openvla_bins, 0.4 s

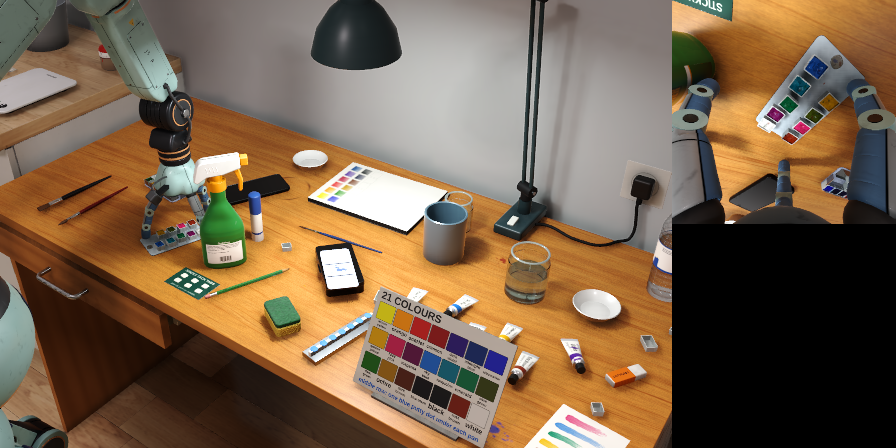R -294 6 1519, 6 86 52, -64 -37 68, 142, tips 0 -83 146, 71 41 147, -71 41 146. Base. Camera 1615, -1 -83 -56

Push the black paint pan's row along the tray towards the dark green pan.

125 124 129 128 128 128 221 128 139 129 119 123 128 137 122 128 128 128 128
